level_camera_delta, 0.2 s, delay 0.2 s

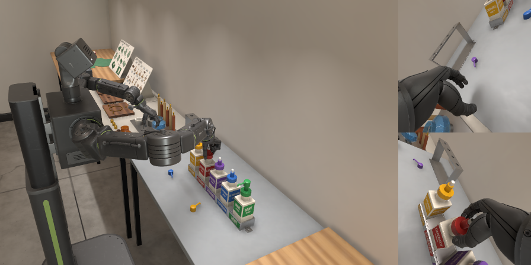R 68 676 1120, 0 100 0, 49 0 87, 43, tips 13 11 105, 20 67 105, 5 67 106, -9 34 55, -18 33 50. L -239 739 1510, 0 100 0, -100 0 3, 45, tips 12 -11 104, 20 -68 105, 5 -68 106, -8 -34 55, -18 -33 50. Base. Camera 829, 2 45 89, 100 -4 0

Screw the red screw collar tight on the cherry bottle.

R499499501500501500476t500507500i500495500m500490500r500500500l500500500 L500500500500500500501t500500500i500501500m500500500r500500500l500500500 B500500500
